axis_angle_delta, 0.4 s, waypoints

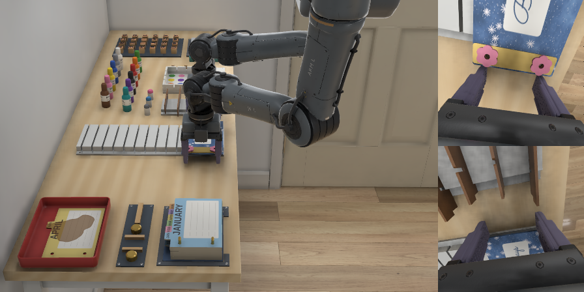R 289 -308 34, 0 4 -100, -100 -1 0, 75. L 287 -94 26, 0 -3 -100, -100 0 0, 75. Base. Camera 232 1183 872, 1 -84 -54, -100 -1 1

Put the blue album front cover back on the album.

right position: 0.0 0.7 -0.7; rotation: -0.38 -0.83 -0.42 0.1
left position: 0.0 -0.5 0.0; rotation: 0.03 -0.02 1.00 0.5
base: 0.0 0.0 0.0
